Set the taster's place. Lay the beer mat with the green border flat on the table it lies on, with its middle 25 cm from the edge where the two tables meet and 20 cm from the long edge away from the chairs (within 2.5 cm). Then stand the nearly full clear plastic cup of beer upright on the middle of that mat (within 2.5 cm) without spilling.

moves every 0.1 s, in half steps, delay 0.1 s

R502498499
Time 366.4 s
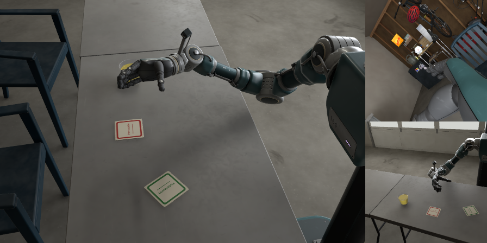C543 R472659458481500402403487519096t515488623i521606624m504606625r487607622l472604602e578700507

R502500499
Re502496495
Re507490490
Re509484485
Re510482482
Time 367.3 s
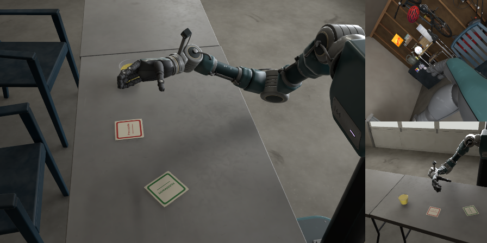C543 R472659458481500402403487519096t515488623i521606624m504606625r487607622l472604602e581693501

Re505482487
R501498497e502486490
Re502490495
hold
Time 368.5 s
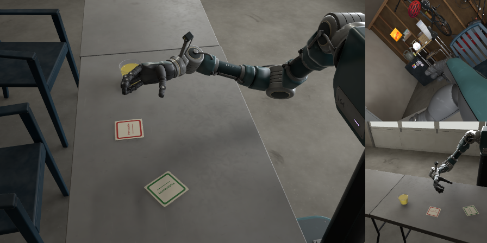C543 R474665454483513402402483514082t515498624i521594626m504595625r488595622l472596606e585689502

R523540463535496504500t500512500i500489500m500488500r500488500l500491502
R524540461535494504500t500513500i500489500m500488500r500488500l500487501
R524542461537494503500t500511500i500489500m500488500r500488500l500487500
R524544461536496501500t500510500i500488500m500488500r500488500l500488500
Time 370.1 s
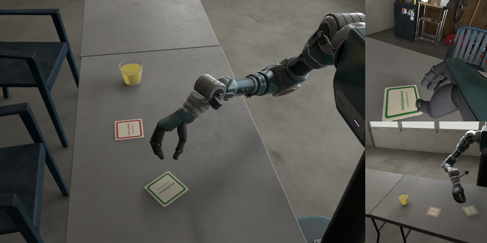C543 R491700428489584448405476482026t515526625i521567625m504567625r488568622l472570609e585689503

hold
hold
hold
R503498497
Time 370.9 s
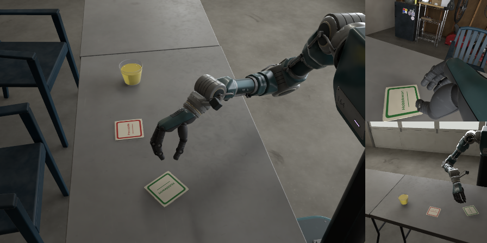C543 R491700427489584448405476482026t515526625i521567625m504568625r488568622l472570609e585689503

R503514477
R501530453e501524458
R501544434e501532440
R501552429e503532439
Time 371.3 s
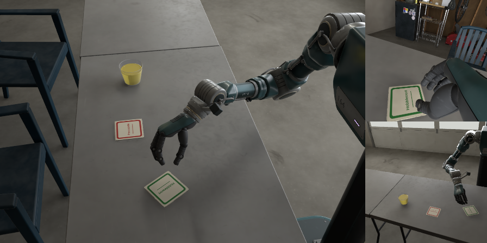C543 R491704421489584448405476482027t515526625i521567625m504568625r488568622l472570609e585693495

R502550446
R501542469
R502532486
R501520493
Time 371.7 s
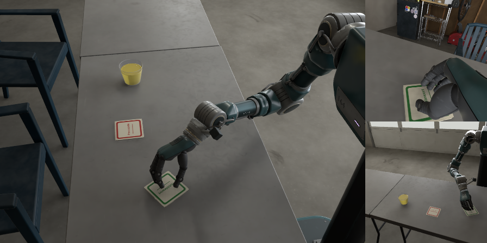C543 R491714411489585448405476481027t515526625i521567625m504568625r488568622l472570609e586697488

R503510497
hold
Rt498498500
R502508499
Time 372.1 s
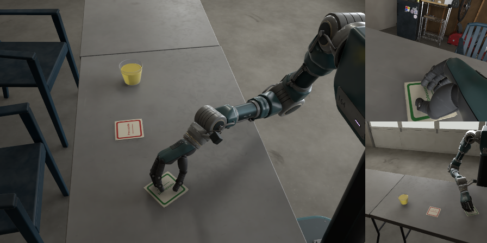C543 R491715411488584448405475482025t517528624i521567625m504568625r488568622l472570609e586697488

R503508501t497497500
R505506520499504498500
R508506542499510498500t497497501
R511506572502516499500t497498501e544494528
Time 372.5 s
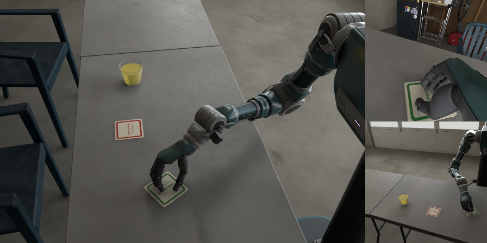C543 R491715414488584447404476483025t516527624i521567625m504568625r488568622l472570609e588696490

R513506591502520499500t499503500i500498500m500499500e553490535
R515506601501522497500t499505499i500496500m500498500e556486540
R514504603501522497500t499504499i500497500e556482540
R514504603502522499500t499501500i500499500
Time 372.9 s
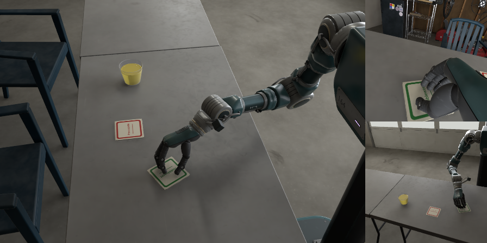C543 R493715432480584450403476497019t516531624i521565625m504566625r488569622l472570609e599693498

R514504603500524500500t499495501i500503500m500501500
R514504603499524498500t499494501
R514504603501524497500
R514504603501522497500t499496500r499499500e547480520
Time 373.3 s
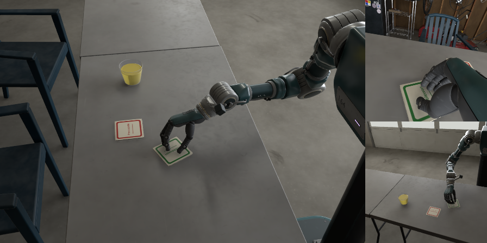C543 R495715454472584454404476513023t516529624i521567625m504567625r488568622l472570609e610689505

R514504603502522499500t498496500e545480517
R514504603500524500500r499499500
R512504604499524498500t498497501
R512504604501524497500t497497501
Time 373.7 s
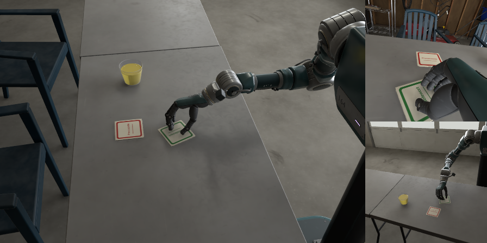C543 R497715476465584459408476529026t516526624i521567625m504567625r487568622l472570609e618684508

R512504604502522499500
R513504602500522500500
R512504602500524500500t496498500e520490504
R512504604502524499500t495498500e516494501
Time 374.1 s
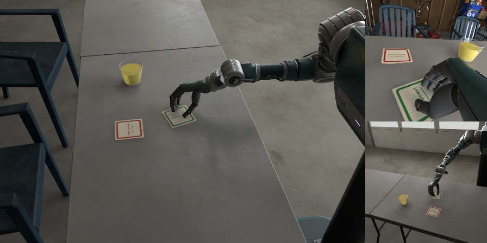C543 R499715498459584465413476544026t517526625i521567625m504567625r487567622l472570609e623681511

R514504603502524499500
R513504602501524497500t495499500
R512504602501522497500t494499500
R511504601502522499500r500501500
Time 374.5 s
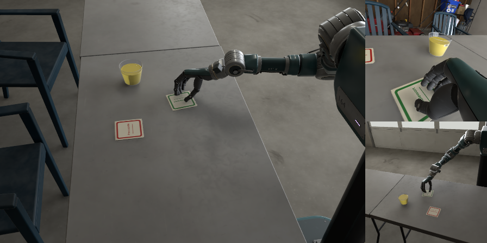C543 R501715520454584472422476558026t516526624i521567625m504567625r487567622l472570609e625678513

R512504594500522500500
R509504573500518500500
R506504552502512499500t494499500
R504504529
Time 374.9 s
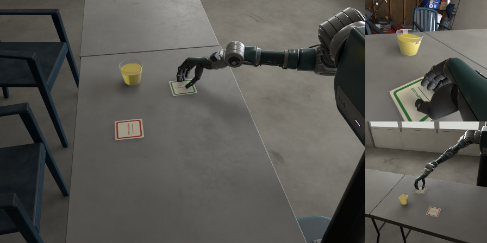C543 R503715538451584478430477568026t516526624i521567625m504567625r487568622l472570609e625677514

hold
R501504502
Rt495497500
R500500500500502500500t495494500i500503500m500503500r500502500l500503500
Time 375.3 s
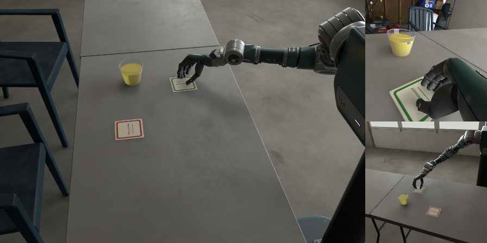C543 R503715540450584479431476568025t514527624i521567625m504567625r487568622l472570609e625676515

R495478502498502501500t496487500i500508500m500509500r500508500l500508500
R486452508495502504500t496480499i500513500m500514500r501511500l500512500e490492511
R473438517486504513500t501480499i500516500m500516500r500516500l500516500
R463444526476508520500t504484500i500517500m500517500r500518500l500515498
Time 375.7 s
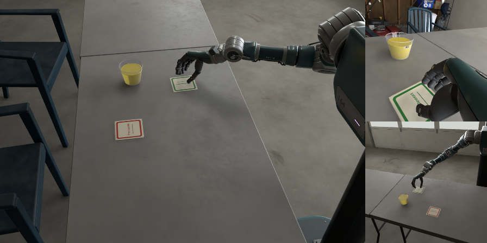C543 R501709542448583478433477570051t510512624i521578625m504578625r488578622l472580609e623675516

R459460532471510522500t504486500i500518500m500517500r500518500l500514496
R459476532468510521500t503487500i500516500m500518500r500514500l500513494
R460486529469512523500t501488499i500511499m500514500r500511500l500512495
R460488527471512522500i500506499r500508500
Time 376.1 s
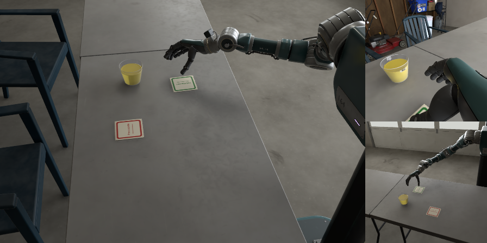C543 R492701548435567465441484579093t515493624i521601626m504601625r487599622l472599605e616674520

R457494526471512522500i500504499r500506500
R452496524471510522500m500501500e448508502
R442504518471510522500
R434510510472510521500
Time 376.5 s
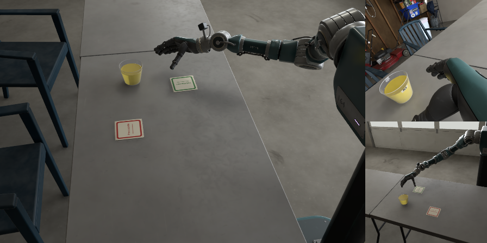C543 R481700554422547458450494586096t515488623i521606624m504606625r487607622l472604602e605676520

R437518496482508513500
R449520484492504506500
R472510486
hold
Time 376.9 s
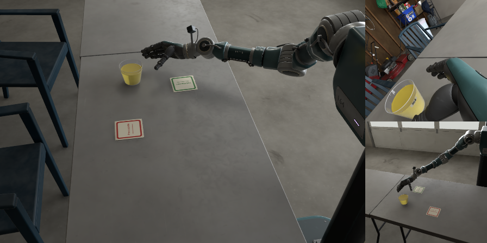C543 R468703553417534456453500589096t515488623i521606624m504606625r487607622l472604602e594680516

R504498498
hold
hold
hold
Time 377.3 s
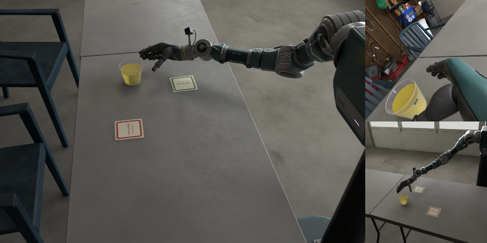C543 R468704553417535457454499589096t515488623i521606624m504606625r487607622l472604602e594680516

hold
R502496495
R502494495
hold
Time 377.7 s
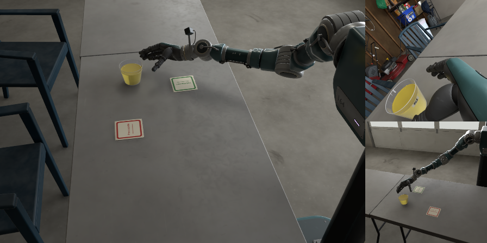C543 R468704552417535457454500589096t515488623i521606624m504606625r487607622l472604602e594680516

hold
hold
R486506489
R469514481
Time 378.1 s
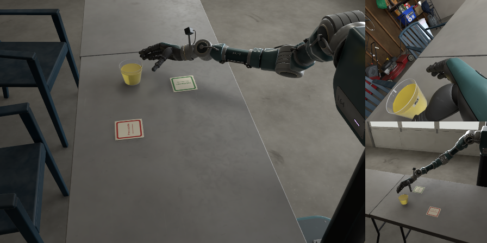C543 R468703552417535457454499589096t515488623i521606624m504606625r487607622l472604602e593680516

R461518476
R458514475
R461508476
R466502478500502500500
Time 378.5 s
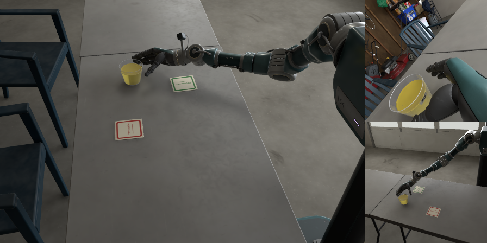C543 R459707548417535457453500589096t515488623i521606624m504606625r487607622l472604602e584681512

R472502482e468504484
R478500486
R489498490
hold
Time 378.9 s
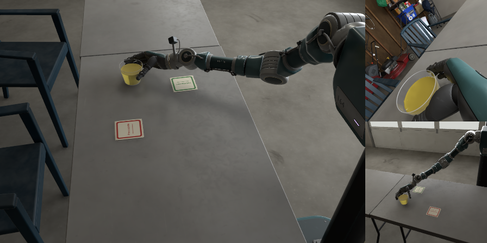C543 R453708544417535457454500589096t515488623i521606624m504606625r487607622l472604602e579682510

hold
hold
Rt500502501i500497501m500497500r500497500l500498501
Rt500504501i500495501m500495500r500495500l500497502
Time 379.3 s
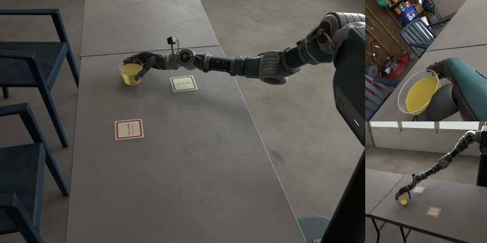C543 R453708544417535457454500589096t515488623i521606624m504606625r487607622l472604602e579682510

Rt500505501m500495500
Rt500507501i500494500m500495500r500496500
Rt500501501i500495500m500495500r500496500l500497501
Ri500495500m500495500l500496502
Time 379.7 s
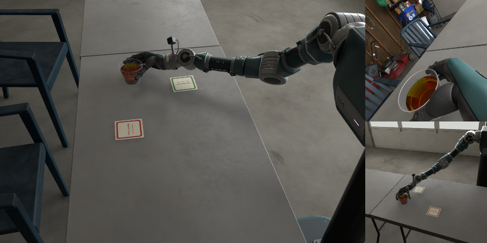C543 R453708544417535457454500589091t514493624i521598625m504599625r487600622l472601604e579682510

Ri500499500m500495500r500496500l500498501
Rm500495500r500496500l500501500
Rm500495500r500496500l500499500
Rm500495500r500496500l500498501
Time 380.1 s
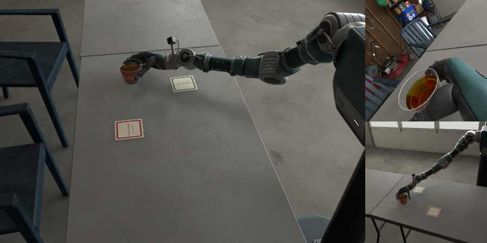C543 R453708545417535457454500589088t515492624i521596625m504593625r487595622l472599605e579682510

Rt500502500i500499500m500499500r500495500l500497501
Rt501510502i500495501m500499500r500495500l500494503
Rt501518503i500490501m500497500l500494503
Rt501524502i500487501m500494500r500497500l500494502
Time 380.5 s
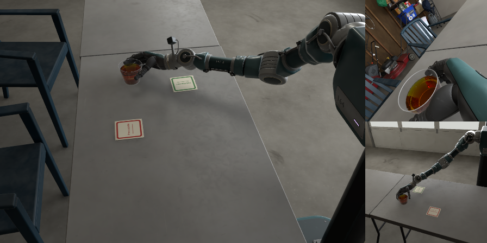C543 R453708545417535457454500589080t515498625i521594626m504591625r487590622l472594607e579682510

hold
Rm500494499
Rt500517500i500489500r500499500l500499500
hold
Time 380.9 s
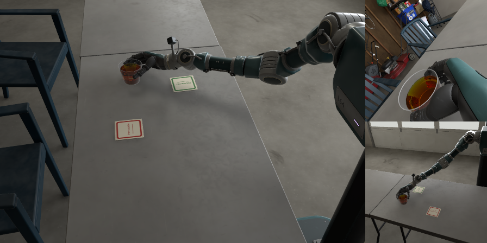C543 R453708544417535457454500589072t515504626i521592626m504589625r487587622l472589609e579682510

Rr500499500
Rt501517500i499488501m500494500r500498500l500499500
hold
hold
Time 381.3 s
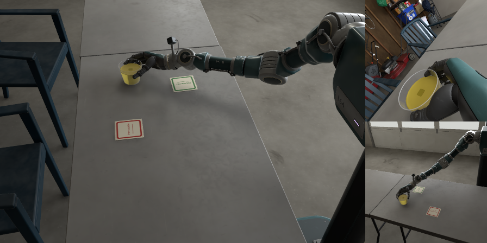C543 R453708544417535457454500589071t515504626i521591626m504589625r488586622l472588609e579682510

hold
R503494497
R503490497
R503488497
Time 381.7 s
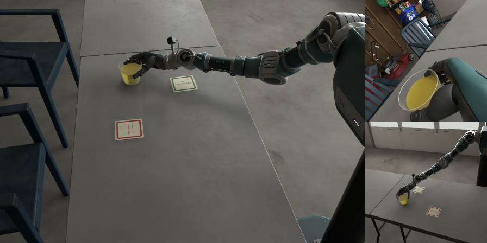C543 R453708544417535457454500589071t515504626i521591626m504589625r487586622l472587609e579682510

R503486497
R503488497
R503488497
hold
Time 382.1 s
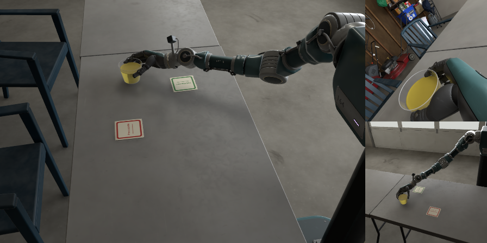C543 R453707545417535457454500589071t515504626i520591626m504589625r487586622l472587609e580681511

hold
hold
R507490497
R514484496
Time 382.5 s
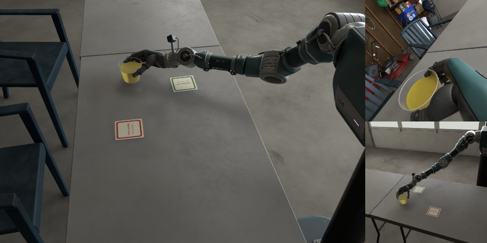C543 R453706544417535457454500589071t515504626i520591626m504589625r487586622l472587609e580681511

R523482494
R535482491500502500500
R550482488500504500500
R560482488499504503500
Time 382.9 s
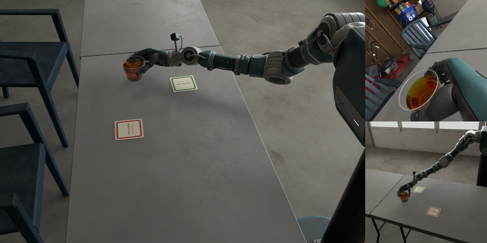C543 R458704544416535458455500589071t515504626i520591626m504589625r487586622l472587609e588685509

R573488487499506503500
R582492487500506500500
R588496486500508500500
R589498488501508502500
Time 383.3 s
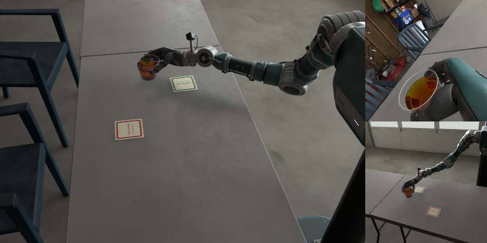C543 R474702542414535462460500592071t515504626i520591626m504589625r487586622l472587609e603691502

R588502486501508502500
R584502486500506500500e570510461
R576504488500506500500t501517500i500489500r500497500e563506465
R565504488500506500500
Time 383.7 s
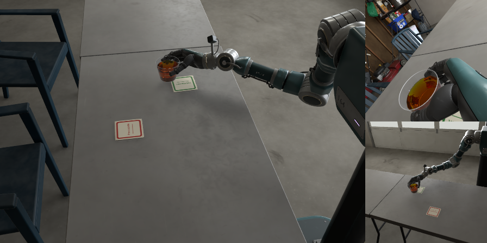C543 R492702540412535468466500594071t515504626i520591626m504589625r487586622l472587609e618694493

R553508491
R539510493501502502500
R524512496501502502500
R514512496
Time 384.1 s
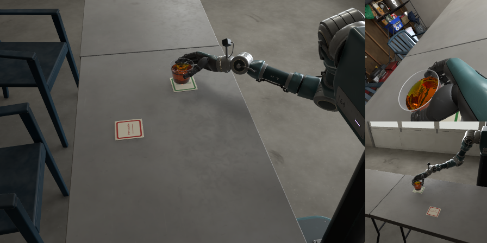C543 R503704539411535471469499595071t514503626i520590626m504588625r487585622l472587609e626694489

R505510498
R501508497
R501506497
R501504497
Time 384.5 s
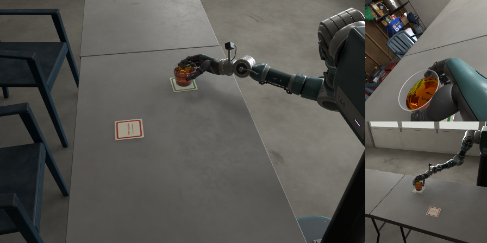C543 R504707539411534471469499595071t514504626i520590626m504588625r487584622l472587609e627693490

hold
hold
hold
hold
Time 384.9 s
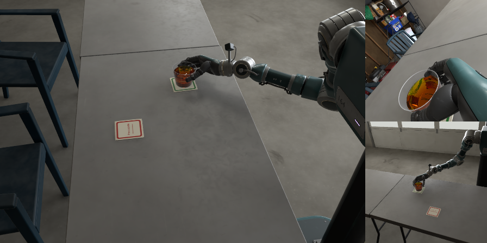C543 R504707539411534471469499595071t514504626i520590626m504588625r487584622l472587609e627693490

R500498500
R500500500
hold
hold
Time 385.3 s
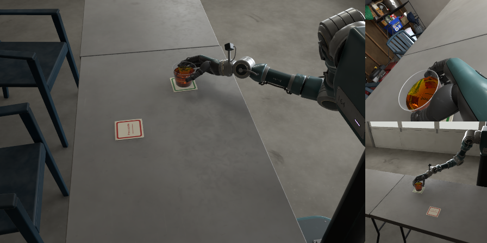C543 R503707539411534471469499595071t514503626i520590626m504588625r487584622l472587609e627693490

hold
hold
hold
hold
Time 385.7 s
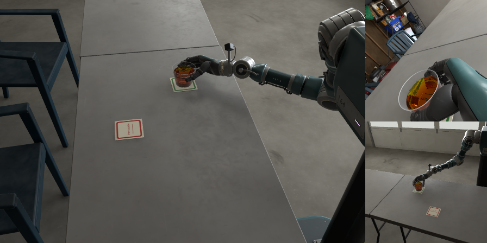C543 R504707539411534471469499595071t515504626i520590626m504588625r487584622l472587609e627693490

hold
hold
Rt501515500i500491500m500496499r501500500l500501500
Rt501503501i500501502m500505501r500507500l500508498
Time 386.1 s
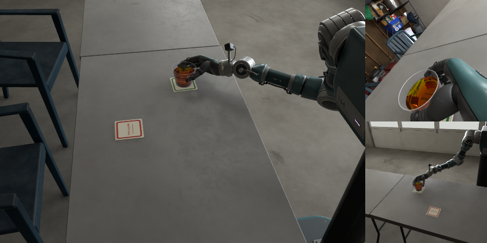C543 R504707539411535471469499595071t515504626i521591626m504588625r487584622l472587609e627693490

Rt500489499i500510500m500513500r500517501l500511496
Rt500484497i500513498m500514499r500517500l500513494
Rt501484496i501512497m500513499r500511499l500510495
Rt500492498i500507498m500507500r500507499l500504498
